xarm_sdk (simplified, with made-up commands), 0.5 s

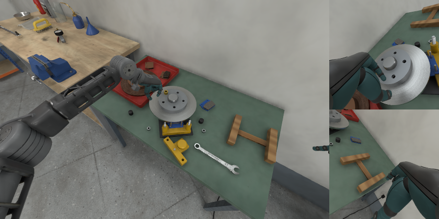R 381 -489 190, 0 -1 -100, 100 -1 0, 69, tips 15 -10 123, 15 104 124, 6 43 74, -10 40 67. L 682 87 142, -1 0 -100, -61 79 0, 14, tips 15 -26 124, 15 -68 125, 6 -43 74, -10 -40 66. Base. Camera 234 5 623, 61 4 -79, 7 -100 0
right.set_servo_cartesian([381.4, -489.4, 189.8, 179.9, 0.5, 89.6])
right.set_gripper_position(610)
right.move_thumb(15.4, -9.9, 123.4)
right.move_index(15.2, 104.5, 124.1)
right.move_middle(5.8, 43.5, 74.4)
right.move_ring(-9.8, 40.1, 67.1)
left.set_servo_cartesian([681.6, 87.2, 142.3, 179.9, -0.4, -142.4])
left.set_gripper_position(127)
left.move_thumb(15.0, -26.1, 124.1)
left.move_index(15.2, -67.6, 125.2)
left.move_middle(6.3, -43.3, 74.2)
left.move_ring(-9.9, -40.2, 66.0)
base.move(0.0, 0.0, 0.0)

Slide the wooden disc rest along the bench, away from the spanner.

right.set_servo_cartesian([420.5, -478.1, 141.6, 180.0, 0.4, 116.3])
right.set_gripper_position(293)
right.move_thumb(15.4, 16.1, 124.9)
right.move_index(15.3, 80.0, 125.5)
right.move_middle(5.8, 43.5, 74.1)
right.move_ring(-9.8, 40.0, 66.6)
left.set_servo_cartesian([681.5, 87.3, 142.2, 179.9, -0.4, -142.4])
left.move_thumb(14.8, -26.2, 124.2)
left.move_index(15.0, -67.7, 125.1)
left.move_middle(6.2, -43.5, 73.8)
left.move_ring(-9.9, -40.2, 66.1)
base.move(0.1, 0.2, 0.0)
